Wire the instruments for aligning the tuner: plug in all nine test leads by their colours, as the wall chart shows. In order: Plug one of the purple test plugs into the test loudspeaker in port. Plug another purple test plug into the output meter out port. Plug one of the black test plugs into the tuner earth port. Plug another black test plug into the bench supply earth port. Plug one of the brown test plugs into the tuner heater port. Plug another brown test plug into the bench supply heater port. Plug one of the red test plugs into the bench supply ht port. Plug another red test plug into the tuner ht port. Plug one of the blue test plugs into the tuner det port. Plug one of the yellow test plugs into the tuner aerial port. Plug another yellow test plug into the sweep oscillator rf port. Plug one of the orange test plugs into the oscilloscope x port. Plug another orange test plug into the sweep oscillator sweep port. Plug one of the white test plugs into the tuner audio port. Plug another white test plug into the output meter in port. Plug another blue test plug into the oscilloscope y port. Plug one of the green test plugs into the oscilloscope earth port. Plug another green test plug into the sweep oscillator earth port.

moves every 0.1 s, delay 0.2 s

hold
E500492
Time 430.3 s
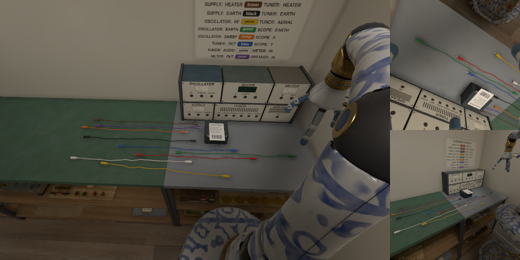C549 R596604345500600500400500503142t500418647i571541647m429541647e554535276 E501549

E500475
E500460
E500461
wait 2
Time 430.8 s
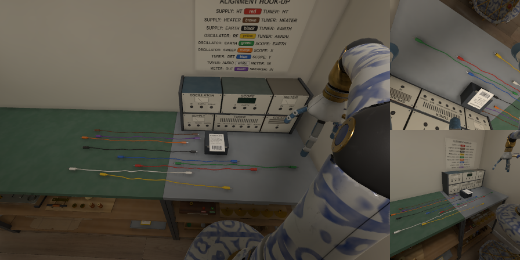C543 R596606344500600500400500503142t500418647i571541647m429541647e554537275 E501543

hold
hold
hold
hold
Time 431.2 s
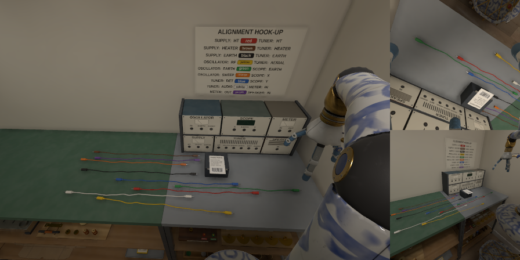C539 R596608343500600500400500503142t500418647i571541647m429541647e554538274 E501539

hold
Rt500498499i502501499m498501499
Rt500491495i508505495m492505495
Rt500482488i517510489m483510489
Rt500477484i521512485m479512485
Rt500480485i518510486m482510486
Rt500489491
Rt500497496
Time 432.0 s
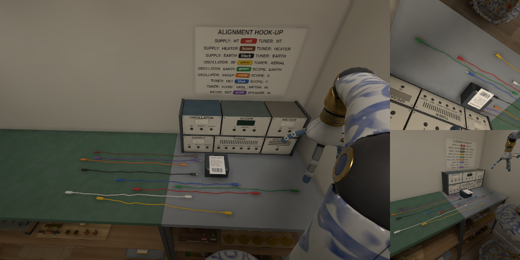C539 R596608343500600500400500503142t500397633i588551635m412551635e554538274 E501539

Rt500500499
hold
R495503503500501500500t500501500i499500500m501500500
R485510509500504500500
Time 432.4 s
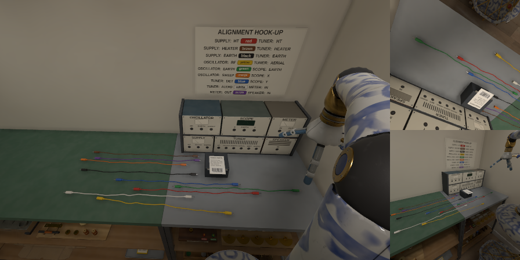C539 R596608343500600500400500503142t500391627i595555629m405555629e554538274 E501539

R474518516500506500500t500501501i498499502m502499502
R465524522500508500500t500506505i492495507m508495507
R460528526500510500500t500502502i499499501m501499501
R458529527501510500500t500506504i494496505m506496505
